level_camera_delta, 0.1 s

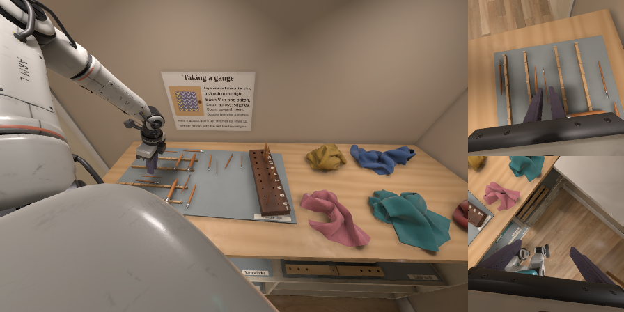R 344 214 -122, 7 99 13, 51 8 -86, 128. L -351 483 467, -34 94 4, 9 -1 100, 17. Base. Head 42 41. Camera 545, 0 66 75, 100 0 0

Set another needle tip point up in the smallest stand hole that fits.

R500500500 L494517500 B500500500 E499500
